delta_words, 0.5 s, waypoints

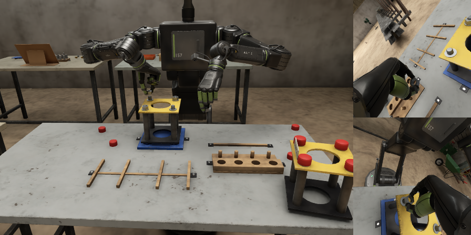R -129 351 1134, 1 100 0, 65 0 76, 9, tips 15 29 124, 16 63 125, 7 45 63, -10 43 56, -22 41 51. L 100 372 972, 1 100 -1, 49 0 87, 9, tips 15 -29 124, 16 -63 126, 7 -45 63, -10 -42 56, -22 -41 51. Base. Camera 1359, -1 39 92, 100 3 0

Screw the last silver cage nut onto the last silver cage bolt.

R right 3 down 2 away 2 ccw 4 close 9t502516495i502486495m500500500r500499500l501499500 L left 108 up 22 away 35 cw 15 close 9t502482495i502518494m500500500r500501501l501501501 B500500500
